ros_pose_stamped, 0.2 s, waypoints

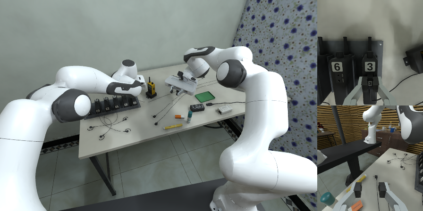R 623 -243 179, -70 69 -18, 71 71 0, 30. L 786 14 79, 26 2 -97, 14 -99 1, 8. Camera -83 -15 760, 72 -13 -68, -18 -98 0
right_pose: {position: {x: 0.6231, y: -0.2435, z: 0.1785}, orientation: {x: -0.292, y: -0.709, z: -0.245, w: 0.594}}
right_gripper: {position: 0.0303}
left_pose: {position: {x: 0.7858, y: 0.0141, z: 0.0787}, orientation: {x: -0.989, y: -0.071, z: -0.131, w: 0.002}}
left_gripper: {position: 0.0082}

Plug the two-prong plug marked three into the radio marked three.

right_pose: {position: {x: 0.6227, y: -0.2434, z: 0.1779}, orientation: {x: -0.292, y: -0.708, z: -0.245, w: 0.594}}
left_pose: {position: {x: 0.7860, y: 0.0141, z: 0.0798}, orientation: {x: -0.989, y: -0.071, z: -0.131, w: 0.007}}
left_gripper: {position: 0.0000}
